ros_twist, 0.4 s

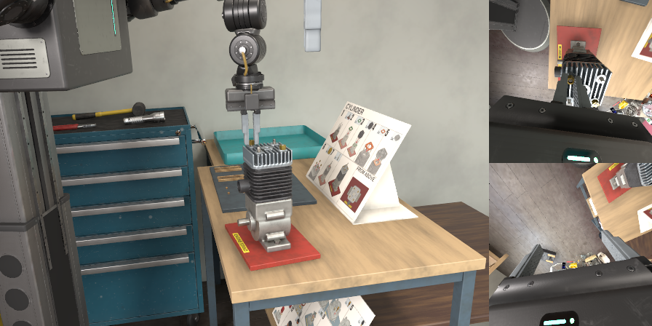R 585 -294 498, 0 0 -100, 0 100 0, 110. L 453 52 266, 0 0 -100, 97 22 0, 12. Base. Camera 567 -980 518, -12 95 -29, 99 12 -4

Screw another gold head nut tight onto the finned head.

right_twist: {linear: {x: 0.000, y: 0.000, z: 0.000}, angular: {x: 0.00, y: 0.00, z: 0.00}}
right_gripper: {position: 0.110}
left_twist: {linear: {x: 0.001, y: 0.002, z: 0.000}, angular: {x: 0.01, y: -0.01, z: -2.02}}
left_gripper: {position: 0.009}
cmd_vel: {linear: {x: 0.000, y: 0.000}, angular: {z: 0.000}}
